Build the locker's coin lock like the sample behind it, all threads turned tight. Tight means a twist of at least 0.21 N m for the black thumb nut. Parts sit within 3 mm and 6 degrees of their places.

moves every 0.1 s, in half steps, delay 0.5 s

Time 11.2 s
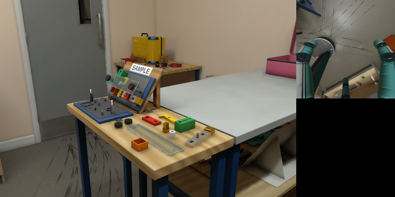C518 R433514282502600494448495414148t500416653i573542653m427542653e394455330

hold
R508500506500498500500t500506500i495497500m505497500e508482503
R521498516500496500500t500512500i490494500m510494500
R538496527500490500500t500511500i490494500m510494500e524470510
R554498537500486500500t500509500i491495500m509495500e533484518
R568496551500484500500t500506500i491495500m509495500
R581498564500480500500t500505500i491495500m509495500
R589496575500478500500t500505500i491495500m509495500
R589496583500476500500t500507500i491495500m509495500
R586496589500476500500t500508500i491495500m509495500
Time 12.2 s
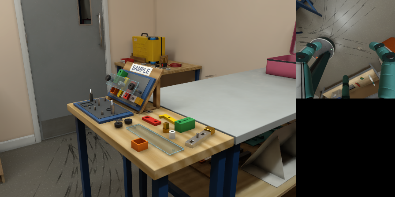C518 R439514286502600494453495412128t500428653i562536653m438536653e396451331

R583494592500476500500t500508500i490494500m510494500
R578496595501476499500t500508500i490494500m510494500
R574496599501476499500t500508500i490494500m510494500
R568496602500476500500t500508500i489494500m511494500
R565494605500476500500t500509500i489494500m511494500
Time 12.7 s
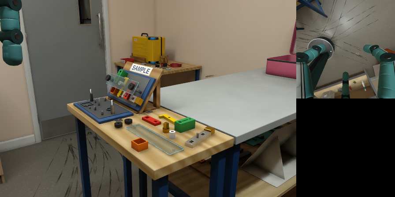C518 R461513304503600494470495405101t500438653i549528653m451528653e410450340

R561496606501476499500t500512500i489494500m511494500
R555500609501476499500t500512500i489493500m511493500
R550500612500476500500t500513499i489493499m511493499
R544498615500476500500t500513499i494497499m506497499
R540498616500476500500t500513500i495497500m505497500
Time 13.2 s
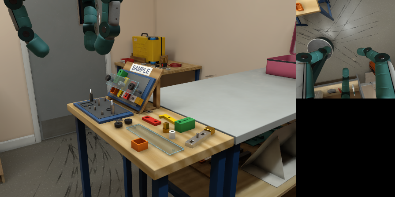C518 R481512330504600495492495400069t500450653i534520653m466520653e423448354

R535498617500476500500t500512500i497498500m503498500
R530502620500476500500t500503499i493496498m506496498
R526500622501476499500t500513494i480489490m520489490
R518500620501476499500t500502499i498499499m502499499
R511500616500476500500t500509497i492496496m508495496
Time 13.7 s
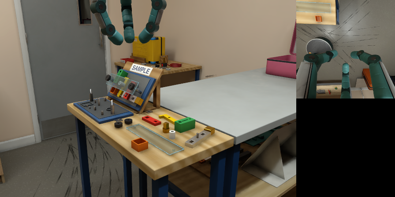C518 R493512356505600496512495401036t500468652i520512652m480512652e433448370

R507498603500480500500t500495504i510506505m490506505
R504498589501482501500t500497503
R501500569503486500500m492505504
R500502551501490499500
R500500531500494500500
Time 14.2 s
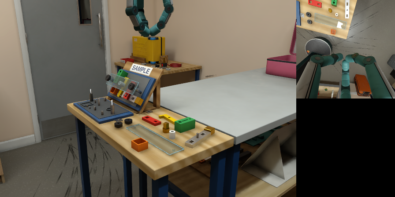C518 R501512391506600497536495407009t500483650i509505649m491505649e439446388

hold
hold
hold
hold
B500500496
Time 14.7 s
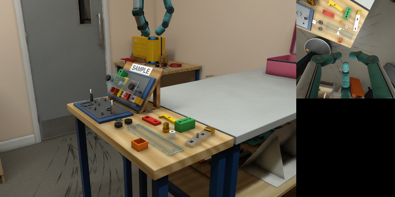C518 R502512410506600498547495412023t500480653i517510652m483510652e441448400

B500500486
B500500471
R500498497 B500500456
R500498494 B500500443
R500500494 B500500434
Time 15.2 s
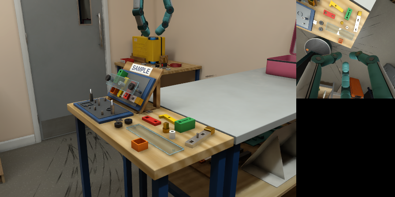C518 R502512411506600498548495413023t500480653i517510653m483510653e441450401

R500502494 B500500428
Re500496497 B500500425
Re499492499 B500500425
Re500490500 B500500427
Re500490500 B500500433
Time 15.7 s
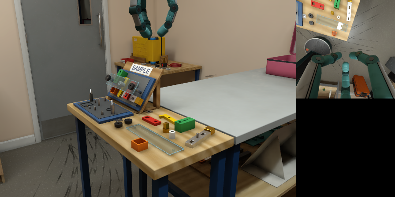C518 R503511388506600497535495407023t500480653i517510653m483510653e441450389

Re500490500 B500500441
Re500488500 B500500452
R501498504 B500500465
Re501488501 B500500480
B502500493
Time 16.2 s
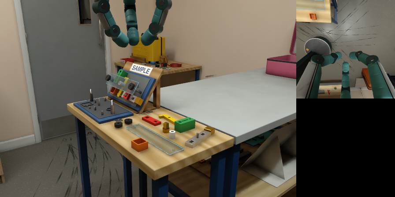C518 R494512343505600496509495401023t500480653i517510653m483510653e435451361

R503500506 B510500500
B523500501
R507504501 B537500501
B548500500
B557500500
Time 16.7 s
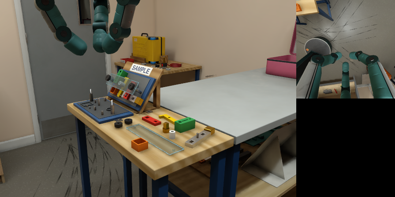C518 R485511323504600495495496400023t500480653i517510653m483510653e428451346

B562500500
B564500500
B563500500
B559500500
B551500500
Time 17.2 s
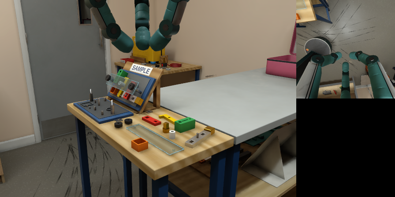C518 R502511323505600495495495400023t500480653i517510653m483510653e442450346

B541500500
B528500500
B515500500
B504500504
B499500513
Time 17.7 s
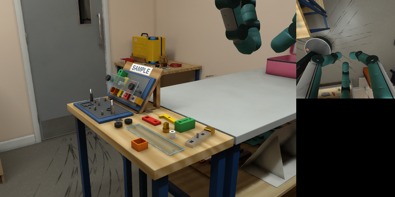C518 R535512322504600495496495400023t500480653i517510653m483510653e475450345

R494496500 B499500527
R503500503 B500500541
Re501488501 B500500554
R508504506 B500500563
B500500570
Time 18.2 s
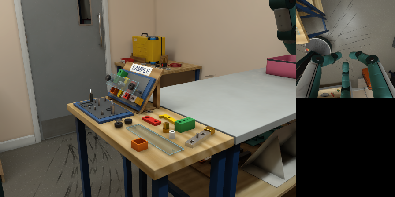C518 R546512321504600495496495400023t500480653i517510653m483510653e489450345

B500500574
R496496501 B500500577
B500500577
B500500575
B500500569
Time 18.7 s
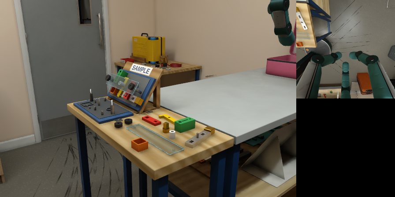C518 R556512346505600496511495401023t500480653i517510653m483510653e495450359

B500500561
B500500550
B500500539
R499500496 B500500525
B500500512
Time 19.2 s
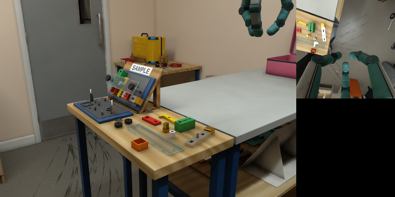C518 R562511391506600497538495408023t500480653i517510653m483510653e501450388

R503500494
R501500496
Re500492497
hold
hold
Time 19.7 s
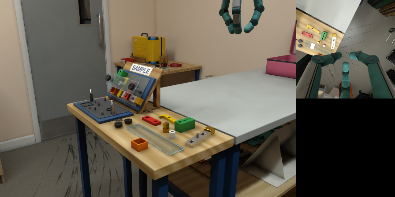C518 R560511420506600498554495416023t500480653i517510653m483510653e501450405

hold
hold
hold
R500502500
R500518500500502500500
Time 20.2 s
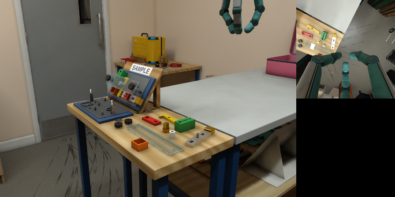C518 R561511419506600499554495416023t500480653i517510653m483510653e500450405

R497540500501504499500
R497564500501508496500
R493576501503510494500
R483584511504512493500
R470578521506514489500
R455566537506514486500
